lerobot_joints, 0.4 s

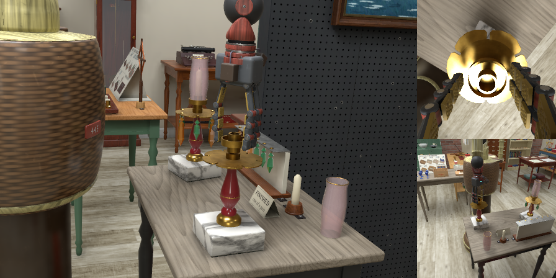R joints -16 14 54 92 3 20 123, 473 134 255, -1 2 -100, 94 -34 -1, 68. Torso joints 473. Base. Camera 683 -864 524, -25 93 -26, 96 27 6
{"j1.pos": -16.2, "j2.pos": 13.5, "j3.pos": 54.3, "j4.pos": 91.8, "j5.pos": 2.9, "j6.pos": 20.3, "j7.pos": 123.2, "grip.pos": 51, "t1.pos": 472.6, "forward.pos": 0.0, "left.pos": 0.0, "turn_left.pos": 0.0}

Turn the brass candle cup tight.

{"j1.pos": -16.7, "j2.pos": 13.6, "j3.pos": 54.5, "j4.pos": 91.2, "j5.pos": 0.6, "j6.pos": 21.1, "j7.pos": 73.4, "grip.pos": 51, "t1.pos": 472.6, "forward.pos": 0.3, "left.pos": -0.1, "turn_left.pos": 0.0}
